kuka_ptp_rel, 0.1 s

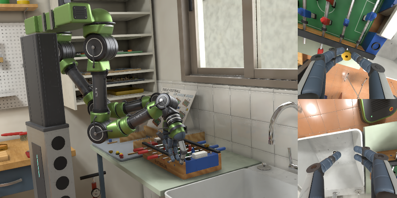R joints 58 -11 128 -27 -87 -141, 217 -536 156, 0 0 -100, 24 97 0, 31, tips 0 -24 145, 12 24 146, -12 24 146. L joints -61 29 73 16 -67 154, 356 -337 135, 0 2 -100, 8 -100 -2, 16, tips 0 17 145, 12 -15 146, -12 -18 146. Torso joints 749. Base. Camera -653 -1521 589, 60 79 -13, 79 -61 -7

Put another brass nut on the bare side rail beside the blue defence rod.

R: GRIP(31.5)
L: PTP_REL {A1 0.04, A2 0.05, A3 -0.07, A4 0.02, A5 0.01, A6 -0.04}
L: GRIP(1.1)
